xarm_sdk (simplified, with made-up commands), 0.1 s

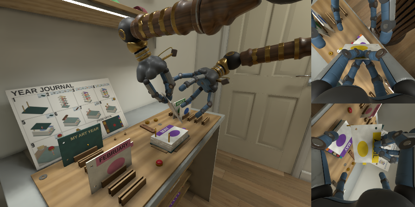R 531 -59 1002, 49 67 -55, 81 -11 58, 178, tips 0 -99 179, 99 0 179, 0 98 179, -99 0 179. L 567 24 1013, -30 -37 -88, -94 -1 33, 5, tips 0 12 178, 12 1 178, -1 -13 178, -12 -1 179. Base. Camera 249 504 1168, 59 -75 -30, -79 -61 -1
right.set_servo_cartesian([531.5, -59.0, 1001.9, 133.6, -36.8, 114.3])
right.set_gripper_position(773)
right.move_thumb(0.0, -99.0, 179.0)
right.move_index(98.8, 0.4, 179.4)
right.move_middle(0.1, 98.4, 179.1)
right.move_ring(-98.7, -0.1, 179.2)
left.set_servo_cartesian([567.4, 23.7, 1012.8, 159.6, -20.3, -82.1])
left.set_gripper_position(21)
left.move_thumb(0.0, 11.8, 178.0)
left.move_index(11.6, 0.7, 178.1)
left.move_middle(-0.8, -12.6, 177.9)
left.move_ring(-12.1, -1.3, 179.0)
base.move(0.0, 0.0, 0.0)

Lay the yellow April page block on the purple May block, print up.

right.set_servo_cartesian([542.4, -44.5, 999.2, 131.7, -37.0, 116.9])
right.set_gripper_position(772)
right.move_thumb(0.0, -98.3, 178.9)
right.move_index(99.0, 0.4, 179.3)
right.move_middle(0.1, 98.8, 179.0)
right.move_ring(-98.6, -0.1, 179.1)
left.set_servo_cartesian([572.7, 1.4, 1017.2, 156.3, -21.7, -75.9])
left.set_gripper_position(0)
left.move_thumb(0.0, -1.0, 169.9)
left.move_index(-6.4, -2.3, 167.1)
left.move_middle(1.0, 5.5, 166.8)
left.move_ring(8.9, 3.7, 166.0)
base.move(0.1, 0.1, 0.0)
